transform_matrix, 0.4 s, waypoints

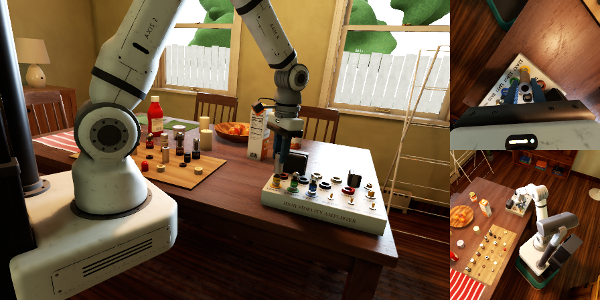R 493 -119 143, -1 1 -100, 36 93 0, 26. Base. Camera -117 -536 400, 65 69 -32, 74 -67 6
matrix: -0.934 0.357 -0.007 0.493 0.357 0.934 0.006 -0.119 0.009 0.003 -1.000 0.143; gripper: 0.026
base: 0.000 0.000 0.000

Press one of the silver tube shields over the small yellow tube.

matrix: -0.934 0.357 -0.001 0.493 0.357 0.934 0.002 -0.120 0.002 0.001 -1.000 0.112; gripper: 0.000
